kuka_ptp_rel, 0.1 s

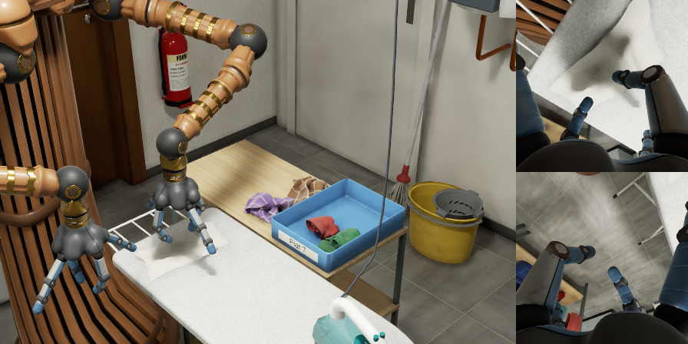R joints 98 87 -119 136 67 -72 60, 374 -458 996, 0 0 -100, 95 -31 0, 39, tips 0 -29 179, 146 0 157, 0 30 179, -146 0 157. L joints 6 81 -113 107 74 -71 -12, 459 -135 947, 0 0 -100, 47 88 0, 56, tips 0 38 179, 146 0 157, 0 -38 179, -145 0 157. Torso joints 483. Base. Camera 1269 -1575 2124, -32 80 -52, 93 36 -2

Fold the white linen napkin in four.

L: PTP_REL {A1 0.00, A2 -0.22, A3 -0.14, A4 -0.25, A5 -0.18, A6 0.12, A7 -0.15}
L: GRIP(55.7)
